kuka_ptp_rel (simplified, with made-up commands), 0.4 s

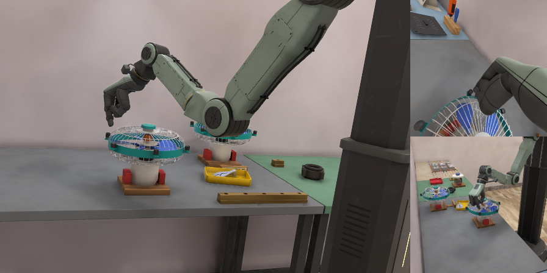R joints 5 29 90 8 -82 -2, 745 -2 200, -1 11 -99, 100 1 0, 0, tips 27 53 96, 23 58 149, 7 52 90, -14 48 80. Torso joints 721. Base. Camera -369 885 466, 62 -76 -20, -75 -65 12

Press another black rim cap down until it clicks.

PTP_REL {A1 -0.14, A2 -0.12, A3 -0.39, A4 -0.08, A5 0.52, A6 0.05}
